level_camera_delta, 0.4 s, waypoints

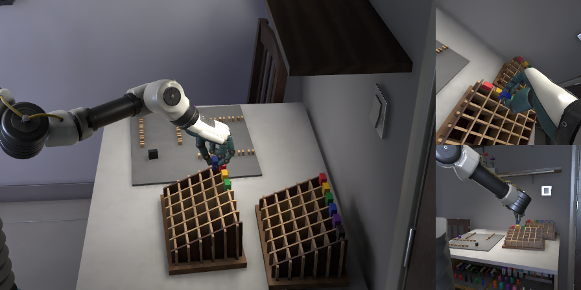R -15 893 1371, 5 100 2, 99 -5 9, 9, tips 15 34 124, 24 57 126, 6 58 125, -10 42 56, -22 42 51. Base. Camera 1067, -1 53 85, 100 1 0

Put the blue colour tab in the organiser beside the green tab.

R534516430500494500491t503516494i498491497m499493497r500500500l500500500 B501500500
